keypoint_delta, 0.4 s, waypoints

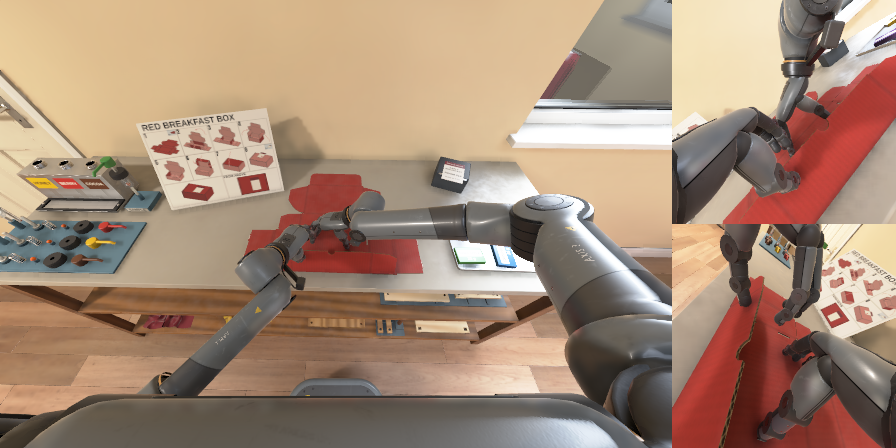R -18 653 443, -2 100 2, -92 -2 39, 96, tips 17 -12 122, 29 106 123, 6 109 124, -18 107 121. L -89 594 376, 13 94 32, -34 34 -88, 39, tips 17 -18 123, 26 -72 125, 6 -75 125, -15 -70 121. Base. Head 0 52. Camera 669, 0 79 62, 100 0 0

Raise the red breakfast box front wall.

R500509498499496498513502492t501502501i500500500m500485503r500500500 L530502461492498490474513479t501494499i500503499m500503499r500503500 B500500499
